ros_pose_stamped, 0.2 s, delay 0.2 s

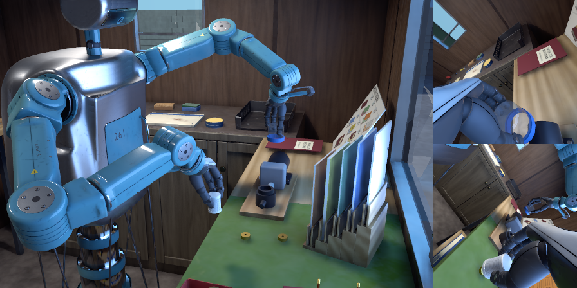R 410 -104 143, 28 13 -95, -1 99 13, 24, tips 15 28 124, 21 67 125, 4 67 125. L 481 379 180, 0 0 -100, 51 -86 0, 46, tips 15 -16 124, 22 -79 126, 4 -77 125. Base. Camera 692 -979 602, -28 90 -33, 96 29 -2
right_pose: {position: {x: 0.4097, y: -0.1045, z: 0.1435}, orientation: {x: 0.003, y: 0.988, z: 0.065, w: 0.143}}
right_gripper: {position: 0.0240}
right_thumb: {thumb_x: 0.0151, thumb_y: 0.0278, thumb_z: 0.1239}
right_index: {index_x: 0.0211, index_y: 0.0669, index_z: 0.1249}
right_middle: {middle_x: 0.0041, middle_y: 0.0667, middle_z: 0.1247}
left_pose: {position: {x: 0.4813, y: 0.3791, z: 0.1802}, orientation: {x: -0.964, y: -0.265, z: -0.002, w: 0.001}}
left_gripper: {position: 0.0465}
left_thumb: {thumb_x: 0.0155, thumb_y: -0.0162, thumb_z: 0.1244}
left_index: {index_x: 0.0219, index_y: -0.0788, index_z: 0.1257}
left_middle: {middle_x: 0.0036, middle_y: -0.0766, middle_z: 0.1250}
base: {forward: 0.0000, left: 0.0000, turn_left: 0.000}

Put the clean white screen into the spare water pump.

right_pose: {position: {x: 0.4387, y: -0.0154, z: 0.1710}, orientation: {x: -0.054, y: 0.986, z: 0.076, w: 0.136}}
right_gripper: {position: 0.0090}
right_thumb: {thumb_x: 0.0174, thumb_y: 0.0507, thumb_z: 0.1158}
right_index: {index_x: 0.0203, index_y: 0.0505, index_z: 0.1199}
right_middle: {middle_x: 0.0039, middle_y: 0.0584, middle_z: 0.1219}
left_pose: {position: {x: 0.4814, y: 0.3792, z: 0.1803}, orientation: {x: -0.964, y: -0.265, z: -0.002, w: 0.001}}
left_gripper: {position: 0.0316}
left_thumb: {thumb_x: 0.0187, thumb_y: -0.0454, thumb_z: 0.1173}
left_index: {index_x: 0.0209, index_y: -0.0588, index_z: 0.1222}
left_middle: {middle_x: 0.0037, middle_y: -0.0689, middle_z: 0.1236}
base: {forward: -0.0001, left: 0.0000, turn_left: 0.000}
